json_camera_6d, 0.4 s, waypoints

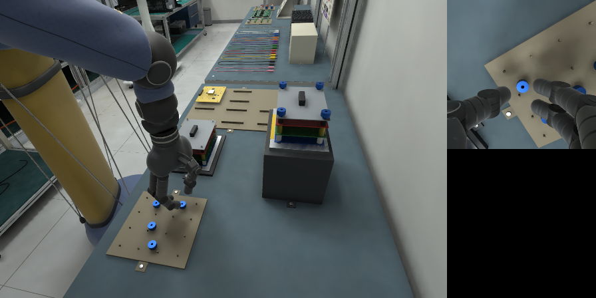R -114 117 640, 6 78 63, -70 48 -53, 27, tips 0 -26 177, 15 24 178, -15 24 178. Base. Camera 538, -7 -78 -62
{"arm": {"position": [-0.114, 0.117, 0.640], "rotation": [0.709, 0.412, -0.573, -0.703, 0.479, -0.526], "gripper": 0.027, "thumb": [0.000, -0.026, 0.177], "index": [0.015, 0.024, 0.178], "middle": [-0.015, 0.024, 0.178]}, "base": [0.000, 0.000, 0.000]}

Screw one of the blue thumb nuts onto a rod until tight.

{"arm": {"position": [-0.110, 0.141, 0.659], "rotation": [0.714, 0.408, -0.569, -0.698, 0.482, -0.529], "gripper": 0.027, "thumb": [0.000, -0.026, 0.177], "index": [0.015, 0.024, 0.178], "middle": [-0.015, 0.024, 0.178]}, "base": [0.000, 0.000, 0.000]}
